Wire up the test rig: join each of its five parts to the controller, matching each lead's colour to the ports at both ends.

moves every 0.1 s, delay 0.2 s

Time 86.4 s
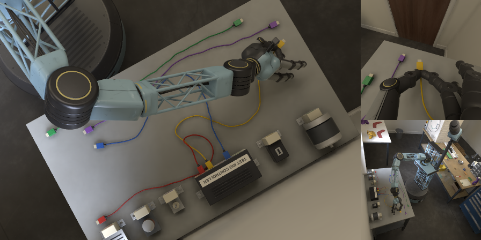C585 R576855337558570541562495422000t500490675i530593677m500509678r470593677e435753287

R491498482500520500500t500530482m500456468
R491498483500520500500
R492498484500520500500
R492500483500520500500
R492499483500520500500
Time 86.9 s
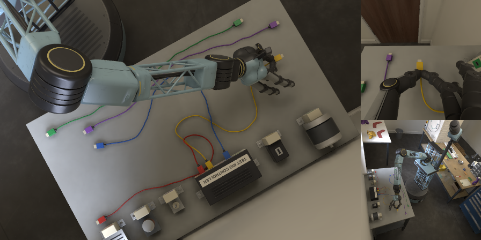C585 R572855328568570523535497406000t500490675i530594677m500509678r470594676e436735294

R493499484500520500500
R493500484500520500500
R493500484500520501500
R493500484500521501500
R494500485500521501500
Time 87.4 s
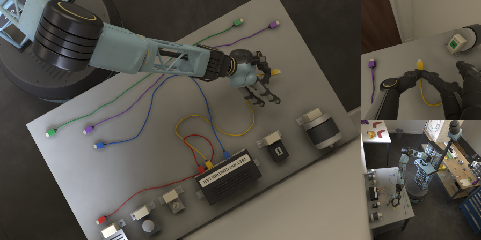C585 R568855319572569499501498400000t500490675i530594677m500509678r470594676e444718313

R494501486499520501500
R494501486499520501500
R494502486500520501500
R495502486500521501500
R495503486500521501500
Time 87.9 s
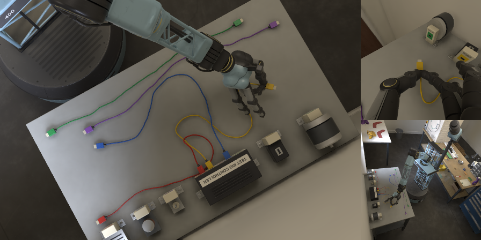C585 R564855310568569475467499406000t500490675i530594677m500509678r470594676e454709334

R496503487500520501500e524503556
R495504487501520501500e524507557
R496504488501520501500e524511559
R497504489500519501500e523515558
R497504490500516502500
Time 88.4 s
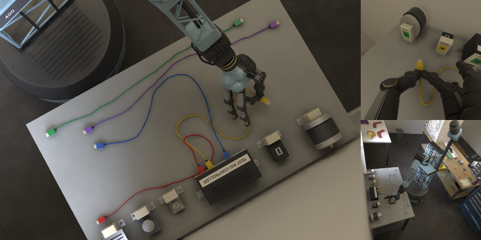C585 R561856301555571455436500423000t500490675i530594677m500509678r470594676e464709357

R498505491500514502500
R498504492500512501500
R499504495500510501500e516526547
R500503495500507500500e512523537
R502502495500506499500e507514517
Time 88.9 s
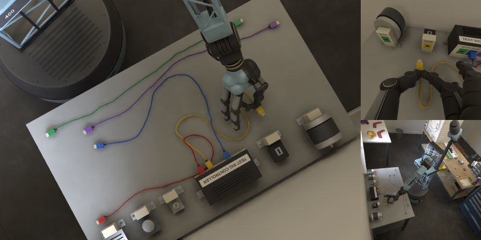C585 R559857295540572443418500443000t500490675i530594677m500509678r470594676e475720386

R502502495500506500500t500529483m500457470e502503493
R501502491500506501500t500528483m500458471e498496474
R503502486500506500500t500523487i500497501m500464478r500497501e498497466
R505503484500506500500t500518491i500494502m500472484r500494503e499500467
R506501485t500514494i500496502m500478489r500496502e500502476
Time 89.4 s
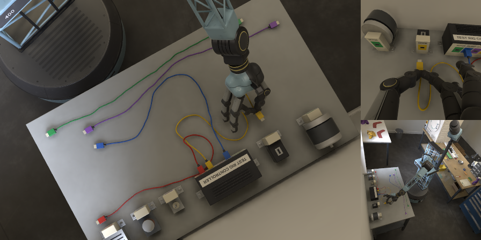C585 R560858291534572439413500452000t500490675i530593677m500509678r470594676e476722382

R504501490501501500500i500501500r500500501e500503487
R503500496r500503499
R502500498
Rt500514493i500502499r500502499
Ri500502499
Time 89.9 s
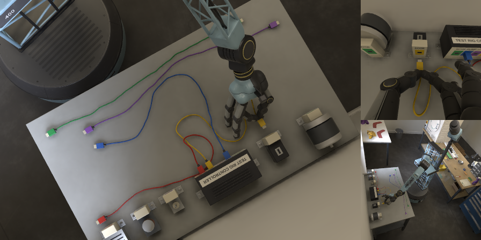C585 R562859286532572438411500454000t500490676i530592678m500509678r470592678e476723375

Ri500502499
Rr500501499
hold
R501500498
R503500496500501500500
R504499493500502500500
R505499493500502500500
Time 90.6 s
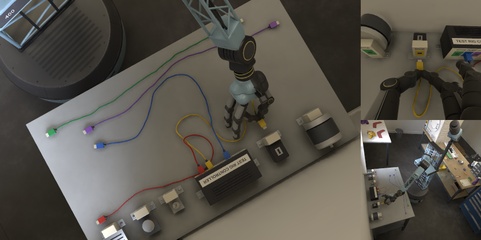C585 R562859286532572438411500454000t500490675i530594677m500509678r470594676e476723375

R505499493
R505500494
R503500494
R502500494
R502500495
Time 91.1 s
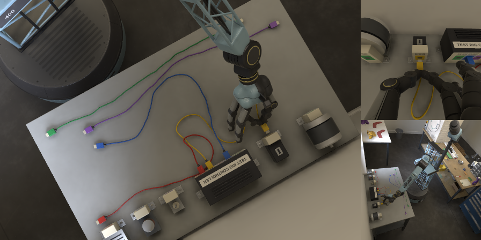C585 R564859282530572438410500456000t500490675i530594677m500509678r470594676e476725369

R502500496
R502501497498500499500
R501501497495500497500t500515493m500477488
R501502497492500496500t500517492m500474486
R501502497490501495500t500516492
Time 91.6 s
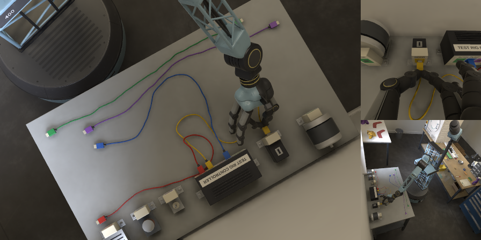C585 R566859280532570436410500456000t500490675i530594677m500509678r470594676e477727371

R501502495489501495500t500519490m500470483e517538556
R502502494489501495500t500522488m500465479e515542553
R503500492t500525486m500461475e510532534
R504499490496500498500t500528483m500457471e505517511
R504499488t500530482m500455468e503507495
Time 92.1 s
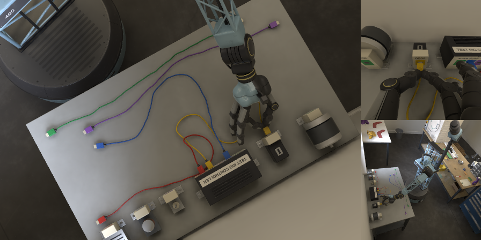C585 R566860280536557426410500456000t500490675i530594677m500509678r470594676e484742396

R504501487e502505491
R504500488e502505492
R504501488499501500500e502506492
R503501491
R502501496
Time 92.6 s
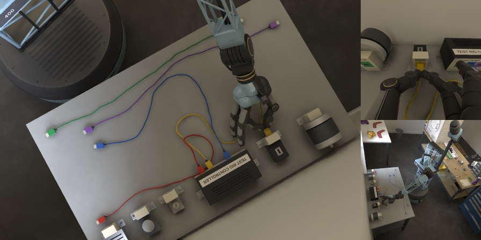C585 R567859279536557426410500456000t500490675i530594677m500509678r470594676e485743395

R500500499
R497500501
R497500501
R497500501
hold
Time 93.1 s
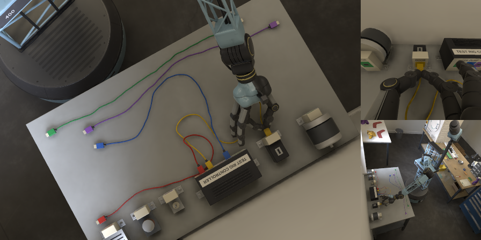C585 R566859279536556425410500456000t500490675i530594677m500509678r470594676e485744397

R498500502
hold
R499500501t500528483i500502499m500456469r500502500
R499499499t500517490i500511495m500471482r500511495
R500499498t500498498i500520489m500496495r500520489
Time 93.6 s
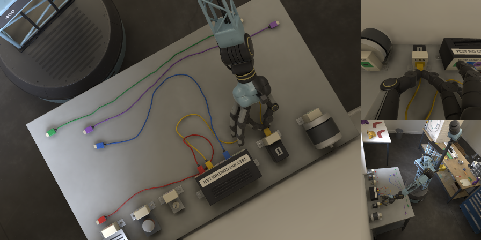C585 R566859279536556425410500457000t500490675i530594676m500509678r470595676e485744397

Rt500488501i500518489m500511500r500522486
R499499501t500487501i500516489m500514501r500519486
R497498505t500487502i500514489m500512502r500512490
R495496508t500494501m500505501
R493491511500499500500t500499500
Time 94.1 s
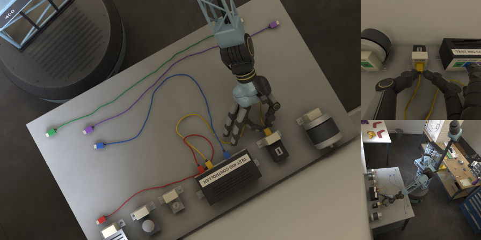C585 R566859280536556425410500457018t500478676i530620661m500520678r470622659e484743397

R491488513500497500500e494485513
R493489516501494501500e492477503
R494492515502493502500e490469488
R496495516503491502500e487463473
R498495521503488502500e483456459
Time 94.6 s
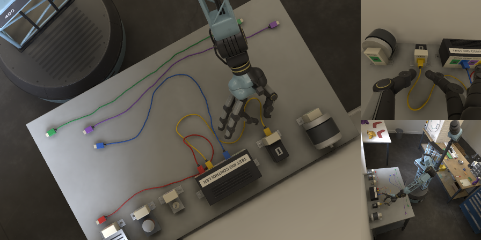C585 R563854287540557428413499451021t500477676i530625657m500521678r470624657e481734400

R499496525504485503500e480456453
R502497527504482504500
R503499529505480505500
R503499531504479505500
R503499531504479504500
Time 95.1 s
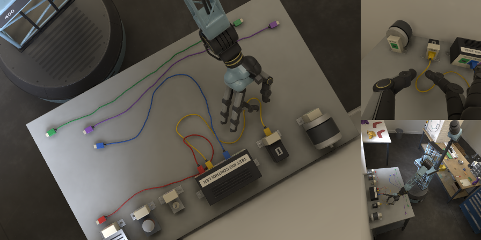C585 R563853298552563442427498432021t500477676i530625657m500521678r470624657e474718384

R504500532503479504500
R504500532502479503500
R503501534501479503500
R503501535501478502500
R504501535500478501500
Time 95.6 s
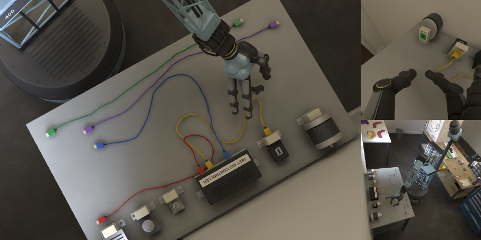C585 R565853315564568465455497411021t500477676i530625657m500521678r470624657e465708364

R504501535500478500500
R505501537500478500500
R505502537500479501500
R505502538500479501500e491508468
R506502540500478501500e492511466
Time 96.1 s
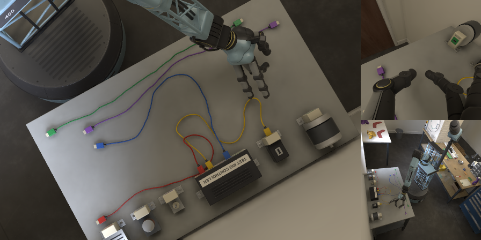C585 R568853336571569491493495400021t500477676i530625657m500521678r470624657e458707346

R506503540500478501500e493515464
R506504540500479501500e494518463
R505505535500480501500e494523461
R504508527500482501500
R503511515500485501500
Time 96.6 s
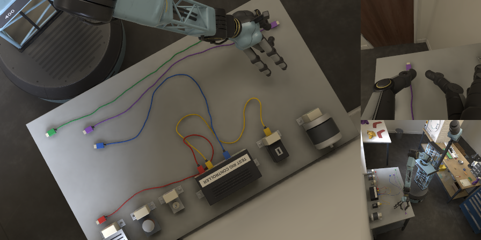C585 R571855356569571516529494404021t500477676i530625657m500521678r470624657e455713332

R501513507500488501500
R501511500500492501500
R500508499501495501500
hold
R499502499500499500500
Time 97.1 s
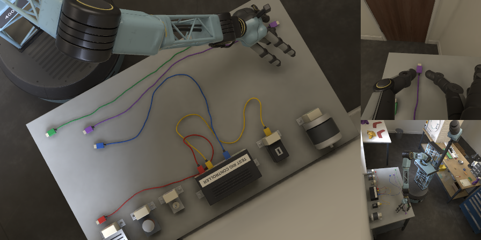C585 R572859361564572528546494411021t500477676i530625657m500521678r470624657e452725316

hold
hold
R500501500
hold
hold
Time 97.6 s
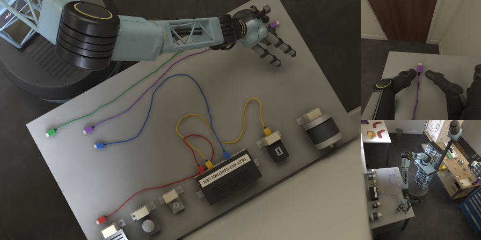C585 R572860361563572528546494412021t500477676i530625657m500521678r470624657e452726315

R500501500
R501502500
R502505501
R502508502
R502511502
R502512501
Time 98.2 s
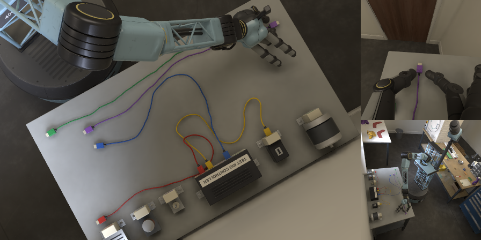C585 R573862361563572528546494412021t500477676i530625657m500521678r470624657e453728316

R502511500
R501510500
R500507500
R500504500
R500502500
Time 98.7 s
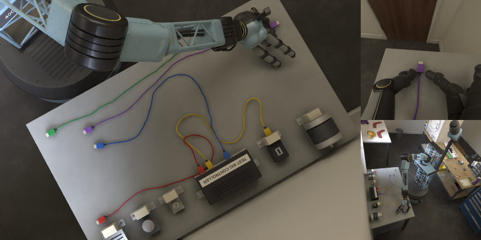C585 R573867361563572528546494412020t500477676i530625657m500521678r470624657e456731316

hold
R500502500500500500500
hold
hold
Rt500502500m500496500
R500501500t500504500m500495500
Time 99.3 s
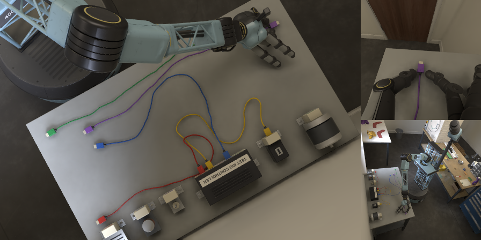C585 R573867362563572529546494412020t500478675i530625657m500521678r470624657e455732315

Rm500495500
R500501499t500504500m500495500
Rt500504500m500495500
Rt500504500m500495500
Rt500504500m500494500
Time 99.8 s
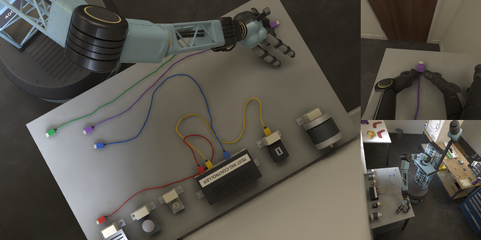C585 R573867362563572529547494412011t500481676i530625657m500515678r470624657e455732315

Rt500504498i500499501m500492496r500500501
Rt500505498i500497503m500491496r500497503
Rt500506498i500495504m500492497r500495504
R500501500t500506499m500493498r500494505
Rt500506498i500497503m500492497r500494505
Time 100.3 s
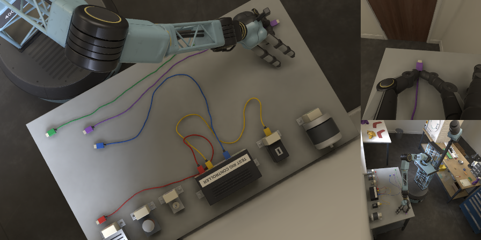C585 R573867361563572529546494412000t500485675i530622659m500507676r470622659e456732315

Rt500506498i500495504m500491496r500495504
Rt500507497m500489495r500496503
Rt500508497i500497502m500488495r500497502
Rt500509497i500497502m500488494r500497502
Ri500497502m500487493
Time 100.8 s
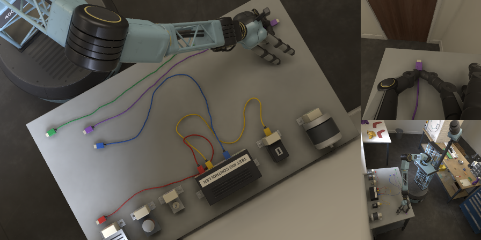C585 R573867362564572528546494412000t500486675i530615665m500506677r470615665e456732316

Rt500510496i500497502m500485493r500498502
Rt500511495i500497502m500484492r500498502
R500500500t500512495m500483491r500497502
R500498500i500498501m500482491r500498501
R500495500t500513494i500498501m500481490
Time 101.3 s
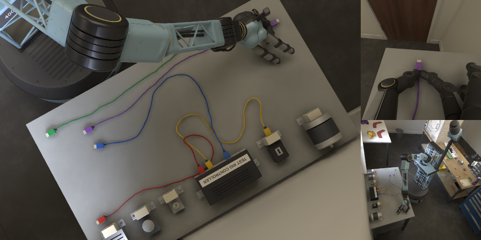C585 R573867362564572528546494412000t500487675i530612667m500506677r470613666e456732316

R500493500500502500500t500514494i500498501m500479489r500497502
R500489500500504500500i500497502r500496503
R500483502500507500500t500513494i500493504m500480490r500493505
R497478498501510500500t500515493i500492505m500478488r500493504
R492476491501512500500t500517492i500492504m500475486
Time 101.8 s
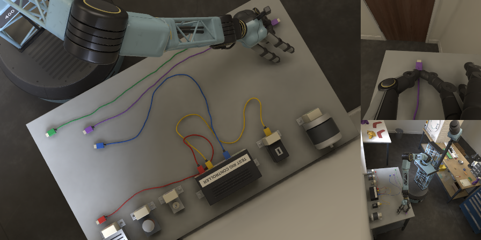C585 R573863362565572525542494409000t500487675i530607670m500506677r470608670e456725321

R486477479500515500500i500494503m500474485r500497502
R480477468500517500500t500518491i500497502m500473484r500496502
R475477462500518500500t500519491i500501500m500472484r500498501e487462530
R472480455501519500500t500520490i500502499m500471483r500500499e485467524
R471484454501519500500i500502499m500470482e487472522
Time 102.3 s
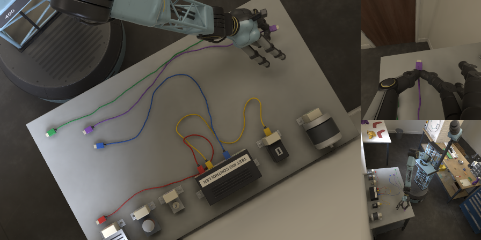C585 R566851350570571509517495402000t500487675i530600674m500506677r470600674e452706336

R471488454500519500500t500521489i500502499m500469481
R471491453500520500500t500522489m500468480
R471494454500520500500
R472496454500520500500t500523488m500466479r500499501
R472498455500521501500t500524488i500499500m500465478
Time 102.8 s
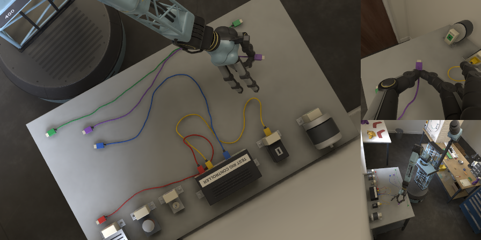C585 R553845328570571489487497401000t500487675i530602673m500506677r470602672e447696344

R473499456501521501500
R473501456501521501500t500525487i500498501m500464476r500498501
R473502456500520500500t500526486m500462475e506499517
R474501457500520500500
R475501459500520501500t500527485i500498501m500461473r500498501
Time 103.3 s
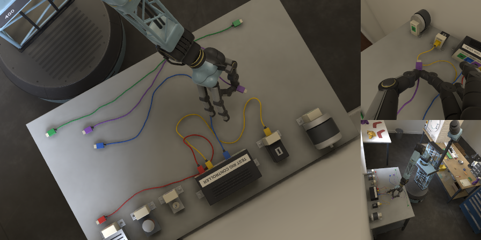C585 R537844303560571464450499413000t500487675i530600674m500506677r470600674e446692351

R475501458501521501500t500528484i500498501m500460472r500497501
R476502459500521500500t500529484i500497501m500459471
R477502459500520500500t500529483m500458470r500498501
R479504460500519500500
R483508462500518500500t500530483i500498501m500457469r500498501
